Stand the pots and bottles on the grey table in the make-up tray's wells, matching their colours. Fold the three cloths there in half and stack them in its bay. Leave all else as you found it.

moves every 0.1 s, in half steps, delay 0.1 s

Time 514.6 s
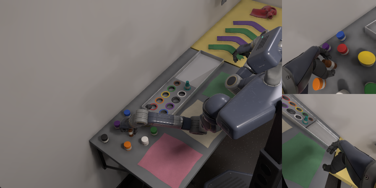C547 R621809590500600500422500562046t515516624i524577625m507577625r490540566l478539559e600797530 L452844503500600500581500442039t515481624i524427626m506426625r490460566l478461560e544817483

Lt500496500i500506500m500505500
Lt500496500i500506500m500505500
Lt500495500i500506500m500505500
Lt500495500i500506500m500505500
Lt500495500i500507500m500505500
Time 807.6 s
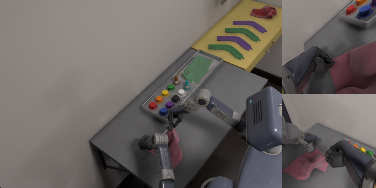C547 R513821490478592468418500558000t515544623i523554625m505554624r490543556l478542551e606819469 L478851478504600503570500428000t515455623i525455624m507450624r490457556l478458551e499811379

R493498506 L479502515
R497500503 L482502513
R498500500 L486502510
R498498500 L491502506
R498498500 L495502503
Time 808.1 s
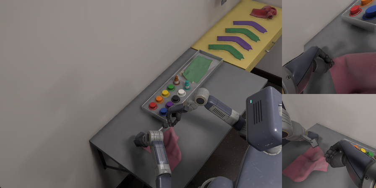C547 R511821491477592468418500558000t515544623i523554625m505554624r490543556l478542551e605818470 L473851482504600503570500428000t515455623i525455624m507450624r490457556l478458551e497808383

L496502501
hold
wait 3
L494502501
L491502504
L489502507
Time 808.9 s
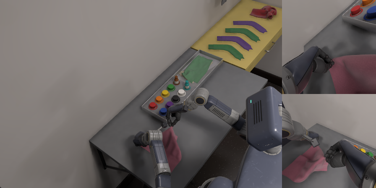C547 R511821492477592468418500558000t515544623i523554625m505554624r490543556l478542551e605818470 L472851483503600504570500428000t515455623i525455624m507450624r490457556l478458551e497807384

L489502507
L489502507
L491502506
L495498503
L498494500
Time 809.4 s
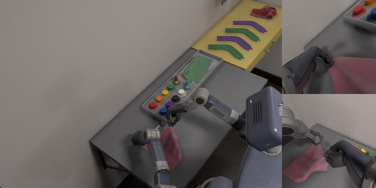C547 R511821492477592468418500558000t515544623i523554625m505554624r490543556l478542551e605818470 L469851485504600503570500428000t515455623i525455624m507450624r490457556l478458551e496805386

L500492498
L501488498500498500500i496506497
R501498498 L503482495t501493497i497500499m499502498r500501501l501501501
L507478494500498500500t500508500i500490501m500492500r500502506l501503503
L512478489t501519502i500479502m500485501r500501506l501502507
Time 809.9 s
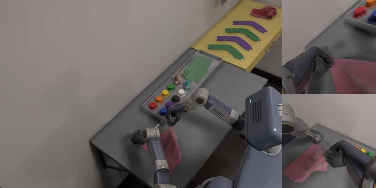C547 R511821492477592468418500558000t515544623i523554625m505554624r490543556l478542551e605818470 L469849485504600503570500429000t515455623i524454624m507448624r490457557l478458551e496805386

L518478483500496500500t501519502r500501504
L527484475i500486500m499490501r500500502l500500504
L535490467500496500500i499494499r500500502e504518474
L538496462500494500500t500502500r500500502l500500502
L540500463500494500500m500499500r500500502
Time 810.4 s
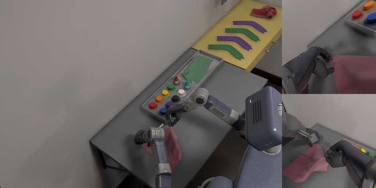C547 R510821492477592468418500558000t515544623i523554625m505554624r490543556l478542551e605818470 L474844481503600504572500431025t515473624i524434626m507433625r490459563l479461558e497808382

L540502463500496500500
L539502466500496500500r500501501
L534502469500496500500r500501501
L529504474500496500500
L522504480
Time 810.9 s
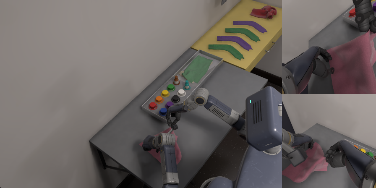C547 R511821492477592468418500558000t515544623i523554625m505554624r490543556l478542551e605818470 L485845471503600505576501435027t515474624i524432625m506432625r490459565l479461560e502815374

L517504484
L512504489
L508502492500498500500
L505500495
L503500497
